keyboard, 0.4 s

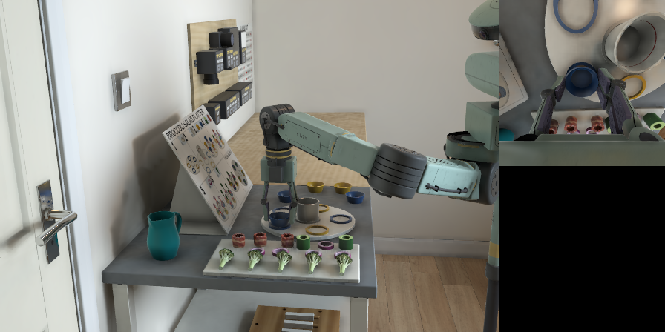R 61 502 1366, 0 100 0, 98 0 -22, 53. Base. Camera 545, -1 26 96, 100 3 0

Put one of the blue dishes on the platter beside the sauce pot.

> f4 x5
